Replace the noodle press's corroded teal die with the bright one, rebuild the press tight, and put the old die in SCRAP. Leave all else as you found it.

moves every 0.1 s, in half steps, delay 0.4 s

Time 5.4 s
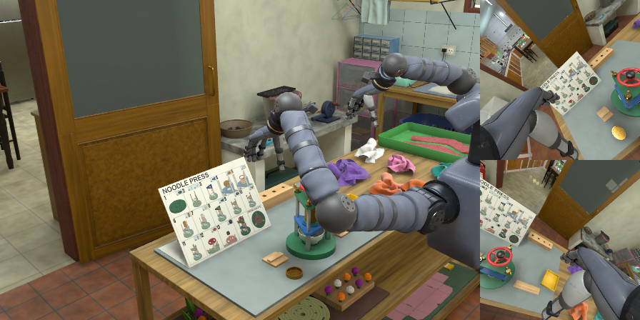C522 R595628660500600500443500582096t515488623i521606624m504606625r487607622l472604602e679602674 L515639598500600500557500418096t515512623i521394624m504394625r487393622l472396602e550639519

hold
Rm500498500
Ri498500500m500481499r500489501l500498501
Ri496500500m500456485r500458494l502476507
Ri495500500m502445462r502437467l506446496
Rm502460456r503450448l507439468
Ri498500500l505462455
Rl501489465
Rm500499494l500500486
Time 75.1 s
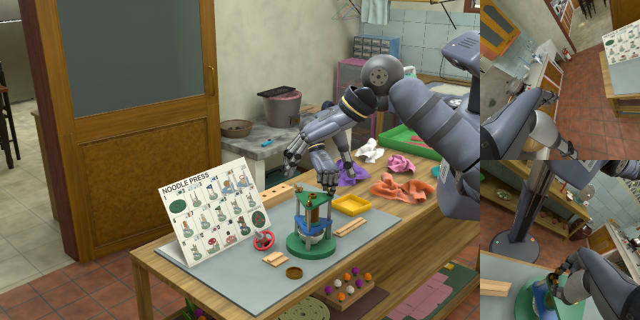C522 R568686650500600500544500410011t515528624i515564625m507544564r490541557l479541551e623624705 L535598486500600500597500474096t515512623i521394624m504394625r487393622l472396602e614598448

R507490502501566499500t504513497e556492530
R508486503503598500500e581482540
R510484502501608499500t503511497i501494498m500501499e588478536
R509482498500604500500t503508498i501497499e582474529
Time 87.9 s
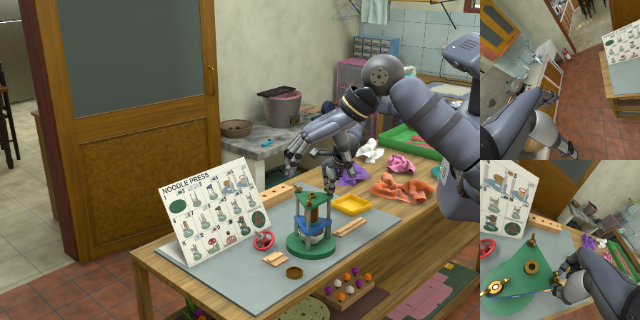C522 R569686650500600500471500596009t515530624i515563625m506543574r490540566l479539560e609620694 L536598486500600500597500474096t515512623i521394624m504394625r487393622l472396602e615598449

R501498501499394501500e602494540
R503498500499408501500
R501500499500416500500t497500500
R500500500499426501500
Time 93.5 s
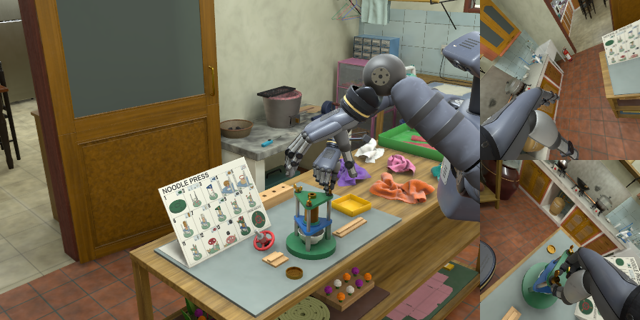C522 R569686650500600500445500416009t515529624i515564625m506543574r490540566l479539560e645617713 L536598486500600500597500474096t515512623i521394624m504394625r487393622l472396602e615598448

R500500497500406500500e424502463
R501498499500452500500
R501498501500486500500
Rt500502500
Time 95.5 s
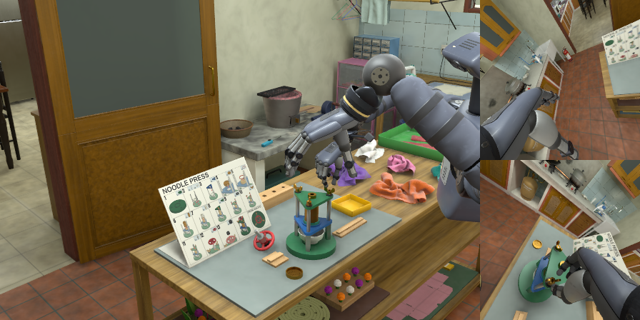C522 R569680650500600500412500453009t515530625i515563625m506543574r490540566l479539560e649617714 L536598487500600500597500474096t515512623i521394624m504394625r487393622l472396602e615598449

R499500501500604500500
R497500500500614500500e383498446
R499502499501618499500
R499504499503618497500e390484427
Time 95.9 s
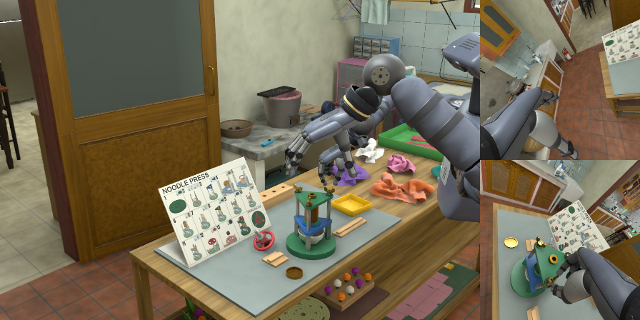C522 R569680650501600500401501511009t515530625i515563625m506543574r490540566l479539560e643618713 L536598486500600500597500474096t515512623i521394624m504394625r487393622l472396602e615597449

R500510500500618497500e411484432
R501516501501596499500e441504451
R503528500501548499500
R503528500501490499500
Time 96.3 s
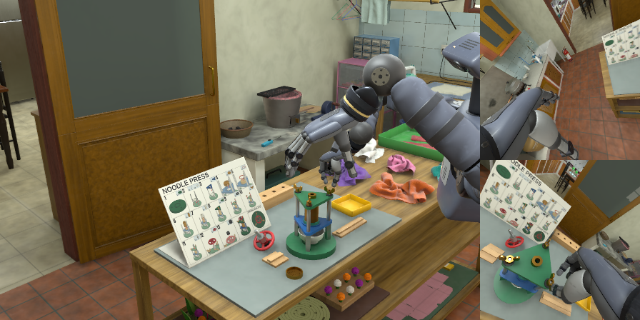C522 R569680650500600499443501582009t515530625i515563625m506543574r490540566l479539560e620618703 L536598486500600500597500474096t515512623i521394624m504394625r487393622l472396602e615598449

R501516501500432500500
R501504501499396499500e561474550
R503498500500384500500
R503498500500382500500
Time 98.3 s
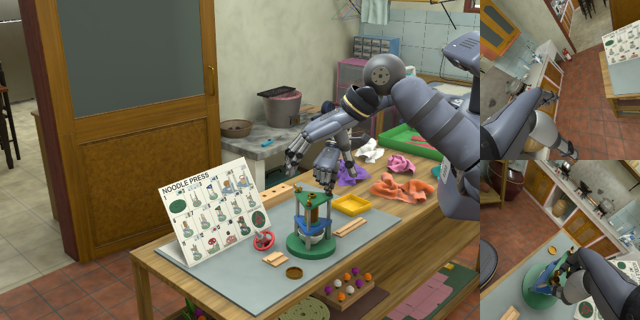C522 R569685650500600500449500414010t515529624i515564626m506543574r490540566l479539560e644617713 L536598486500600500597500474096t515512623i521394624m504394625r487393622l472396602e615597448

R501496499500454500500
R501488499503548500500
R504486502503598500500i500500499
R504486504500608500500t501500500i500501500e583482533
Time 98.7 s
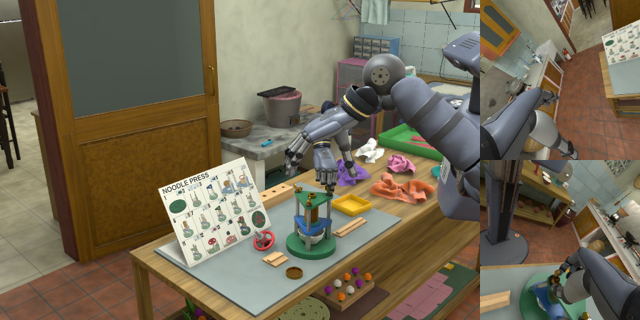C522 R569685650500600500522500403009t514530624i515564626m506543574r490540566l479539560e631624709 L536598487500600500597500474096t515512623i521394624m504394625r487393622l472396602e615598448

R501488501499600501500e575478524
R499488499500586503500e560478516
R497490497500576500500i500501500
R500490497500572500500
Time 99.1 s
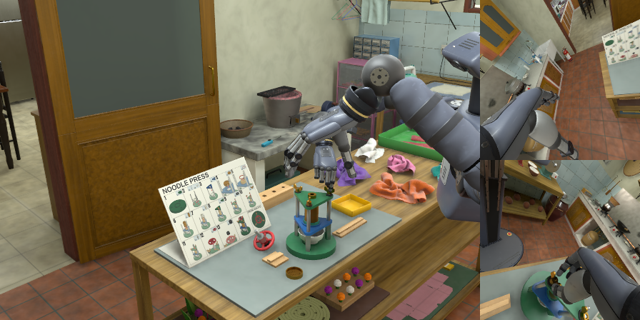C522 R569683650501600501487501401007t513531624i515562625m506543574r490540566l479539560e634623710 L536598486500600500597500474096t515512623i521394624m504394625r487393622l472396602e614598449

R503492500500572500500
R503494500500572500500
R499494501500574500500
R497496500500578500500
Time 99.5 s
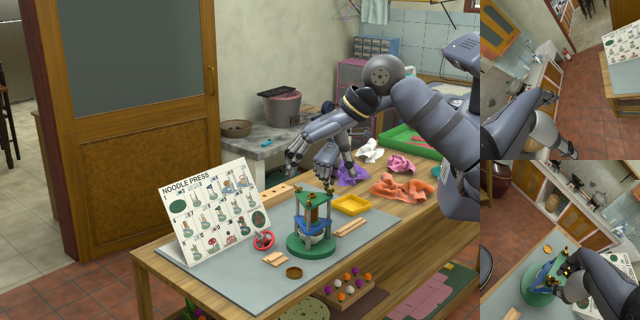C522 R569681650500600500430501428008t515530624i516563625m506543574r490540566l479539560e647619714 L536598486500600500597500474096t515512623i521394624m504394625r487393622l472396602e615598448

R497500500500584500500
R497500500500592500500
R497500500500604500500
R500500500500614500500e385502452
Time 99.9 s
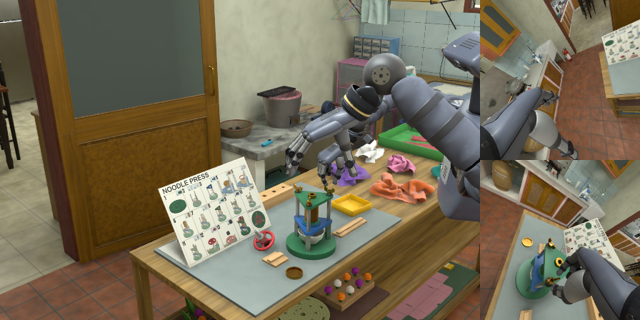C522 R569679650501600500403501476008t515530624i516563625m506543574r490540566l479539560e648618714 L536598487500600500597500474096t515512623i521394624m504394625r487393622l472396602e615598448

R499502499501618499500e379502436
R499504499503618497500e389482432
R500508500503618497500e408490432
R500514500501600499500e436512449
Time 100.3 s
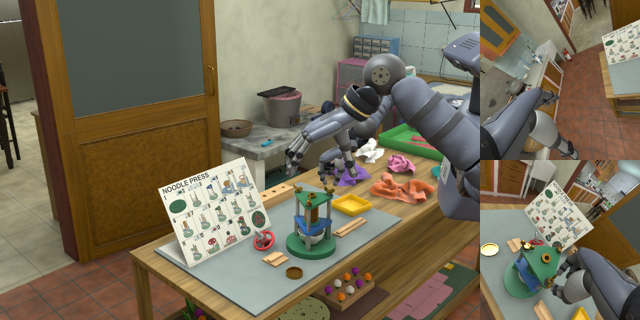C522 R569679650500600499412501548008t515530624i516563625m506543574r490540566l479539560e634620710 L536598487500600500597500474096t515512623i521394624m504394625r487393622l472396602e615598448

R503528500500554497500e466524474
R503530503500498497500e496510496
R501518501500444500500e523494520
R501502501500408500500e550478541
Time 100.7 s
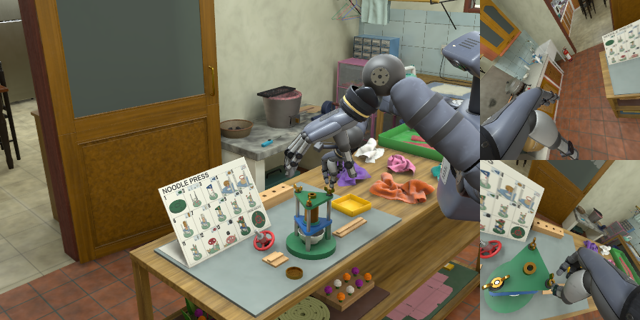C522 R569681650499600500480500598008t515530624i516563625m506543574r490540566l479539560e611618697 L536598486500600500597500474096t515512623i521394624m504394625r487393622l472396602e615598448

R503500500500396500500
R503500500500394500500
R503500500500392500500t499500500e600488556
R503500500500394500500i499500500
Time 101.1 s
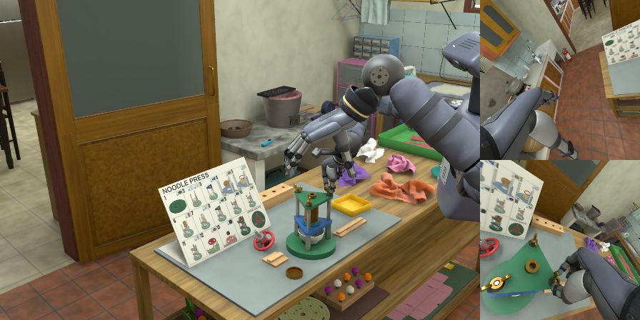C522 R568685650500600500466500594008t515530624i516563625m506543574r490540566l479539560e610621695 L536598487500600500597500474096t515512623i521394624m504394625r487393622l472396602e615598448

R503500500500400500500e597492540
R500500500497404500500
R500500500497416500500
R499500501499426501500
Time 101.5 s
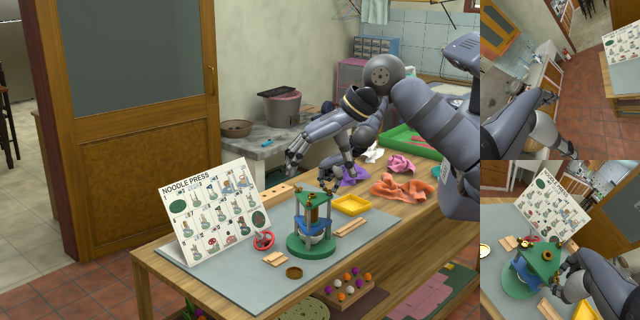C522 R569685650501600500409500541009t516530624i515564625m506543574r490540566l479539560e628617707 L536598486500600500597500474096t515512623i521394624m504394625r487393622l472396602e615598448

R499498501499432501500
R499498501499436501500
R499500501500438500500
R499500501500438500500
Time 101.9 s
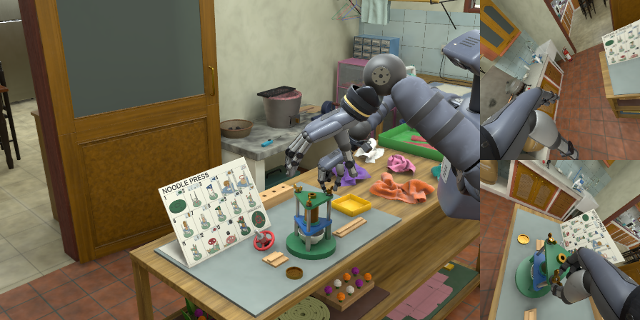C522 R569685650501600501404501474009t515530624i515564625m506543574r490540566l479539560e644616713 L536598486500600500597500474096t515512623i521394624m504394625r487393622l472396602e614598448

R499500501500432500500e486532499
R500498500500424500500e476554497
R501500499499416499500
R500500500497406500500
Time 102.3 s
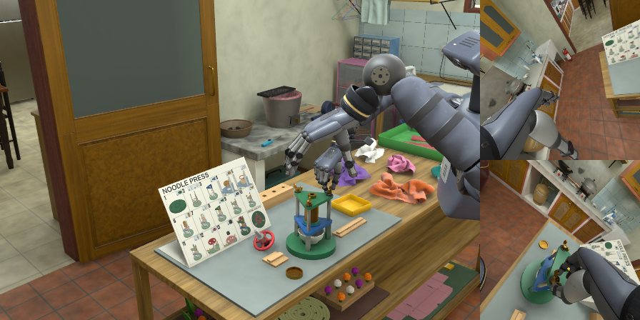C522 R569685650500600501427501432009t515530624i515564625m506543574r490540566l479539560e646614714 L536598486500600500597500474096t515512623i521394624m504394625r487393622l472396602e614598448

R499500499499398501500
R500500497500394500500e417506464
R501500499500394500500
R500500500501394501500
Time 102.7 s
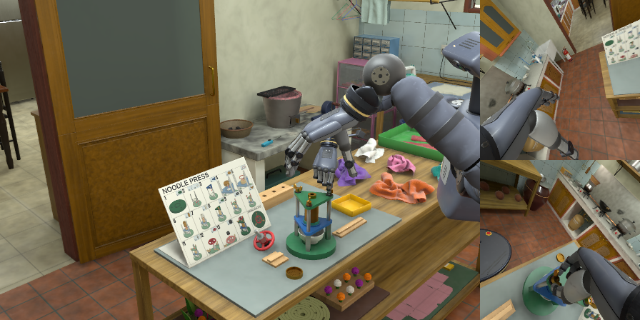C522 R569685650500600500478501402009t515530624i515564625m506543574r490540566l479539560e640622712 L536598487500600500597500474096t515512623i521394624m504394625r487393622l472396602e615598448

R500500500503402500500e424486450
R500500500501438499500
hold
hold
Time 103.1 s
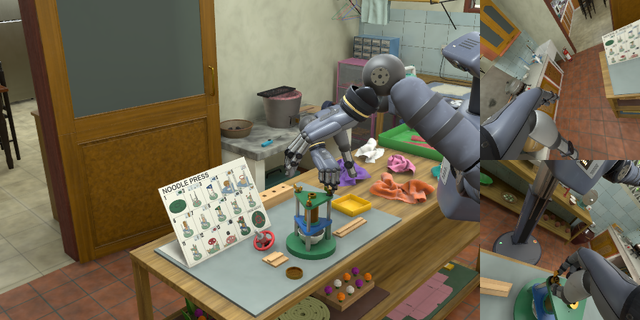C522 R569685650500600499555499417009t515530624i515564625m506543574r490540566l479539560e623624705 L536598486500600500597500474096t515512623i521394624m504394625r487393622l472396602e615598448

R501500504
R500500503501508501500
R500496500501544501500
R501490499500584500500e560494543
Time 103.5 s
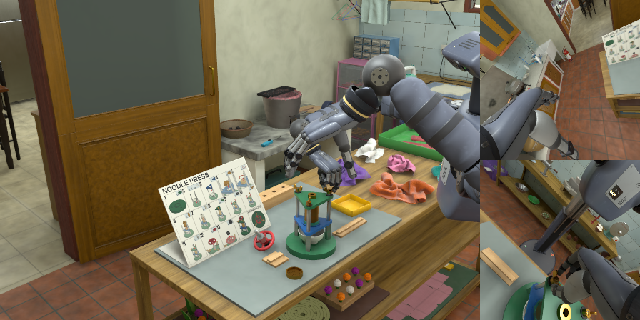C522 R569685650501600499582499443009t515530624i515564625m506543574r490540566l479539560e613623698 L536598486500600500597500474096t515512623i521394624m504394625r487393622l472396602e615598448

R501486501500604500500e581488549
R503486503500606500500e588490548
R501486501500606500500e587490541
R500486500500606500500e586482533
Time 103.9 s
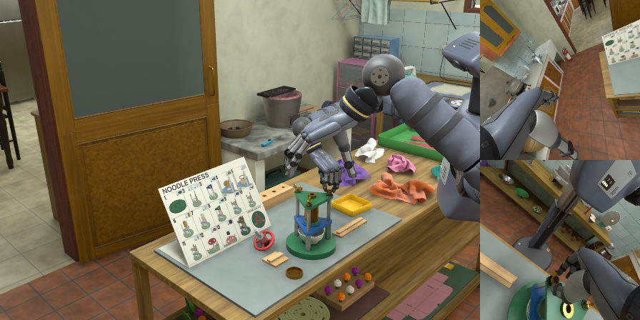C522 R569684650500600500566500425009t515530624i515564625m506543574r490540566l479539560e616623700 L536598486500600500597500474096t515512623i521394624m504394625r487393622l472396602e615598448

R499486499499596501500
R500488497499586501500e561480518
R503492500500580500500e543478510
R501496501500574500500e532478506
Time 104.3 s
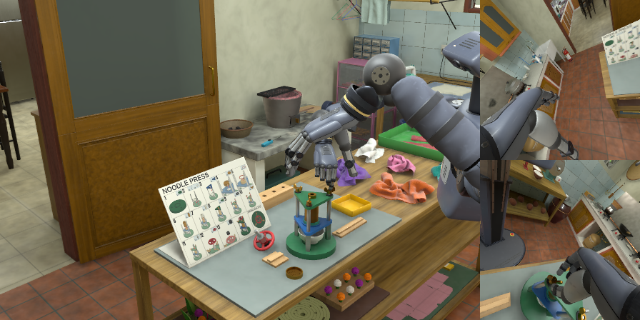C522 R569682650501600501492501400009t515530624i515564625m506543574r490540566l479539560e633621710 L536598487500600500597500474096t515512623i521394624m504394625r487393622l472396602e615598448

R500498500500570500500
R499498499500570500500e507508502
R499500499500572500500
R500502500500576500500
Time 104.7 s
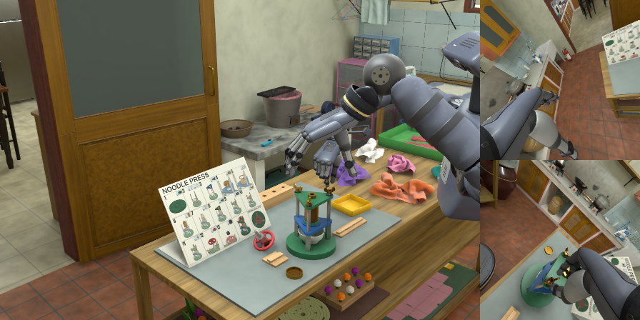C522 R569679650501600501433501426009t515530624i515564625m506543574r490540566l479539560e646616714 L536598486500600500597500474096t515512623i521394624m504394625r487393622l472396602e615597448

R499498501501582501500
R499498501501590501500
R497500500499596501500
R497500500500602500500e399492461
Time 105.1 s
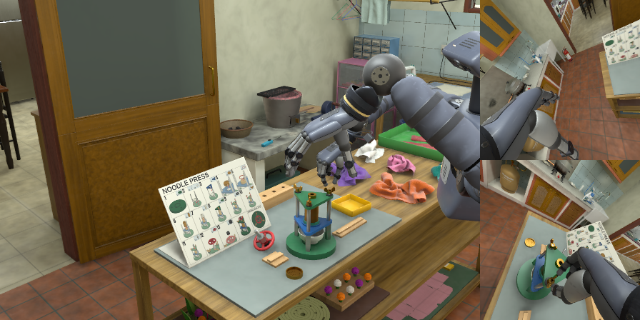C522 R569679650501600500404501471009t515530624i515564625m506543574r490540566l479539560e648616714 L536598486500600500597500474096t515512623i521394624m504394625r487393622l472396602e615597448

R497500500501606499500
R499500499501606499500e396496443
R501504499500606497500e406474433
R500510500500606497500e417446427
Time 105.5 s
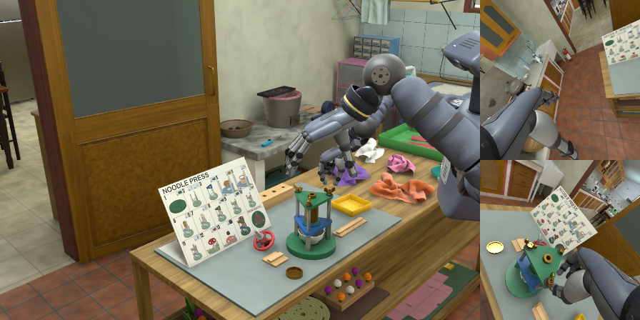C522 R569679650500600499408500538009t515530624i515564625m506543574r490540566l479539560e636617711 L536598486500600500597500474096t515512623i521394624m504394625r487393622l472396602e615598448

R500516500503590497500e435442432
R501524501503550497500e463466458
R501528501501516499500e484492482
R501524501e493506495
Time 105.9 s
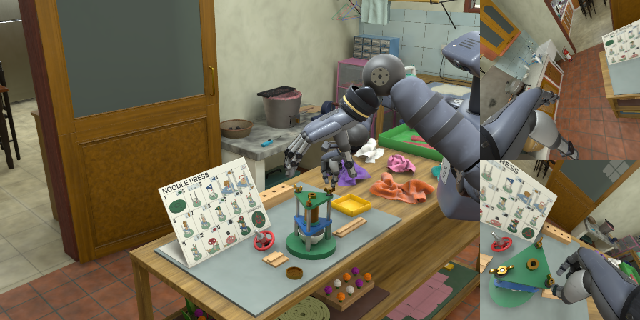C522 R569680650499600499464501593009t515530624i515564625m506543574r490540566l479539560e614614699 L536598486500600500597500474096t515512623i521394624m504394625r487393622l472396602e615598448

R501516501
hold
hold
hold
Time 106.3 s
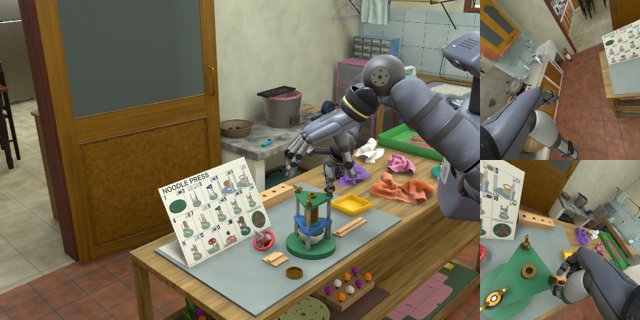C522 R569685650500600500495500600009t515530624i515564625m506543574r490540566l479539560e605607689 L536598486500600500597500474096t515512623i521394624m504394625r487393622l472396602e615598448

hold
Rt500505500i501496500
hold
Rt500505500i500496500
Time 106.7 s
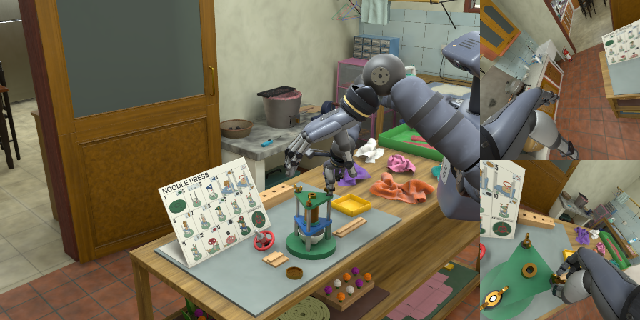C522 R569687650500600500495500600009t515530624i515564625m506543574r490540566l479539560e605608689 L536598486500600500597500474096t515512623i521394624m504394625r487393622l472396602e615598448

Rt500501500i500499500
Rt500505498i500495498m500500499r500500499l500500499
Rt501509497i502491497m500500497r500500497l500500498
Rt501512496i502489496l501500497
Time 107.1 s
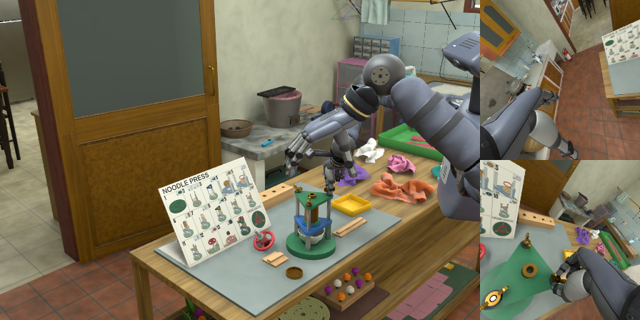C522 R569687650500600500495500600005t515533625i516562626m506543574r490540566l479539560e605608689 L536598486500600500597500474096t515512623i521394624m504394625r487393622l472396602e615598448

Rm500500497r500500497l501501497
Rm500500497r500500497
Ri501491497m500500497r500500497l501501498
Rt503510497m500500497r500500497l500500498
R501500501500484500500
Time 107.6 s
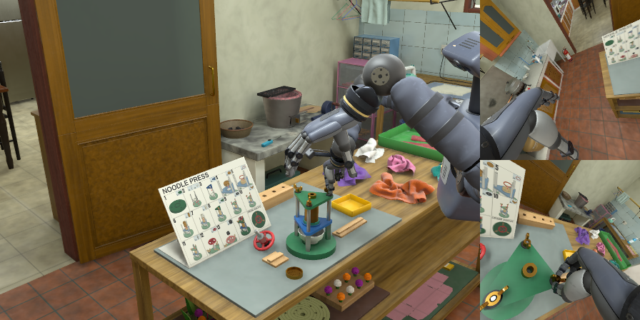C522 R569687650500600500495500600003t514534624i516560625m506543572r490540563l479539557e605608689 L536598486500600500597500474096t515512623i521394624m504394625r487393622l472396602e615598448

R500500503499442501500m500500497r500501497l500500498
R499500501499408501500e547480538
R501498501500398500500m500500497r500501498l500501498
R501498501500396500500
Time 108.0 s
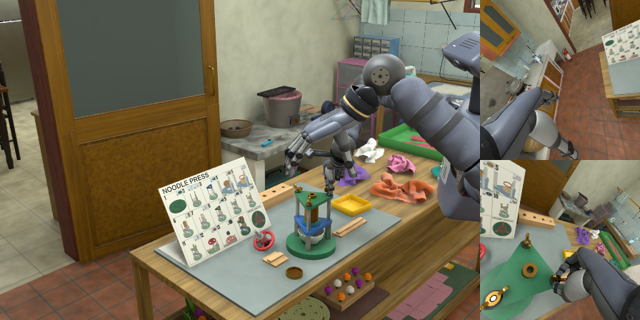C522 R569687650500600500493500600003t514534624i516560625m506544568r490540560l479540554e605608689 L536598486500600500597500474096t515512623i521394624m504394625r487393622l472396602e615598448

R501500499500396500500t502511497m500501498r500501499l500501499e596514570
R501500499500396500500
R501500501500394500500
R501498501499400501500m500501499r499501499l500501499
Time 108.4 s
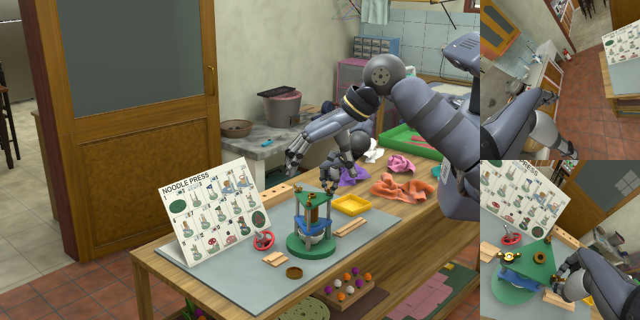C522 R569687650500600500432500574003t515534624i516560625m506544565r490541557l479540552e614605697 L536598486500600500597500474096t515512623i521394624m504394625r487393622l472396602e615598448

R501498501497418500500e557488516
R500500500497430500500
R497500500497436500500
R499500501500444500500
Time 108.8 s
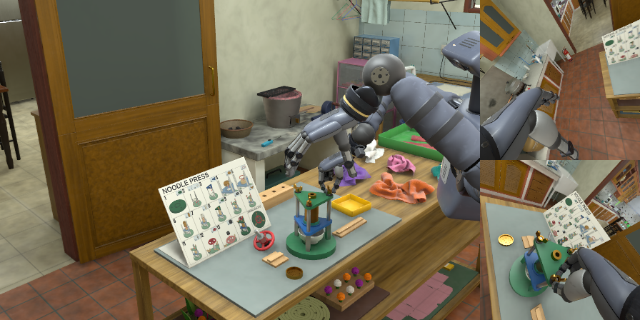C522 R569687650501600501400501503003t515534624i516560625m506545563r490542557l478541551e635608709 L536598487500600500597500474096t515512623i521394624m504394625r487393622l472396602e614598448

R499498501501450501500e496490496
R499498501500452500500e504524507
R500500500500452500500e506544513
R500498500499466501500
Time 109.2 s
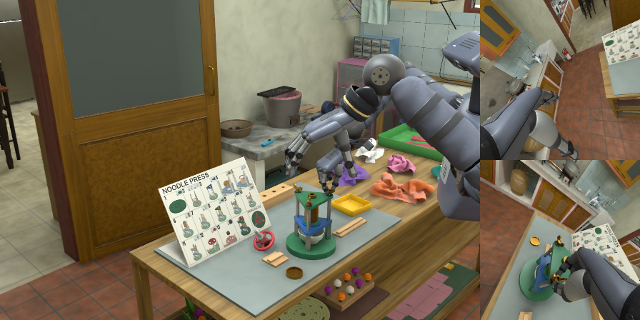C522 R569687650501600500413501452003t515535624i516560625m506545563r490542556l478542551e643604711 L536598486500600500597500474096t515512623i521394624m504394625r487393622l472396602e615598448

R501496501e508522506
R501496499500496500500
Rt503510497r500501500
hold
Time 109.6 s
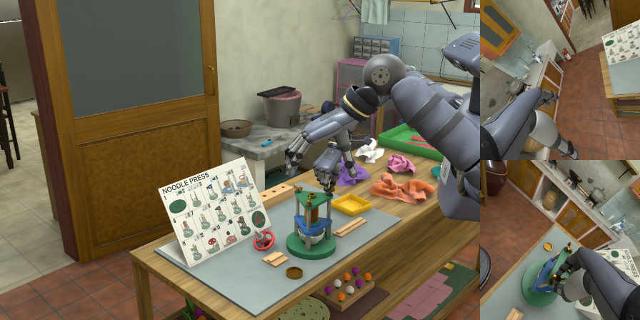C522 R569686650500600500434500424003t515535624i516560625m506545563r490542556l478542551e643607712 L536598486500600500597500474096t515512623i521394624m504394625r487393622l472396602e615597448

hold
R500490500
R500482500e508504503
R500482500e510510505
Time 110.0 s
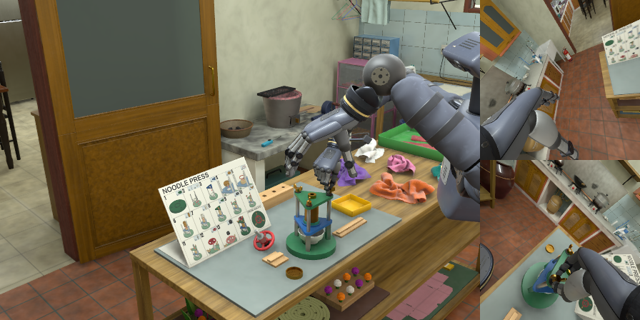C522 R569686650500600500437500422003t515535624i516560625m506545563r490543556l478542551e643609712 L536598486500600500597500474096t515512623i521394624m504394625r487393622l472396602e615598449

R503488500e504508502
R500492500
hold
hold
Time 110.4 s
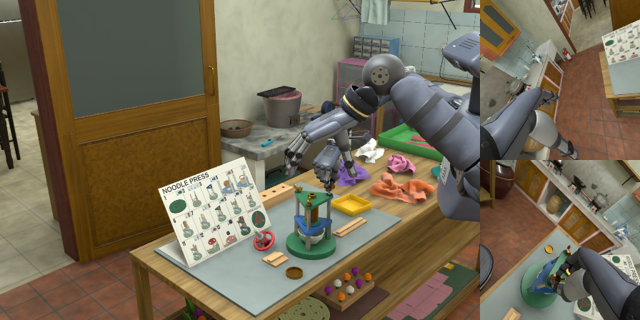C522 R569683650500600500437500422003t516535624i516560625m506545563r490543556l478542551e644610712 L536598486500600500597500474096t515512623i521394624m504394625r487393622l472396602e615598448

hold
R491490508500504500500
R488482519500508500500
R509486537499524501500
R539496553499540501500e588528518
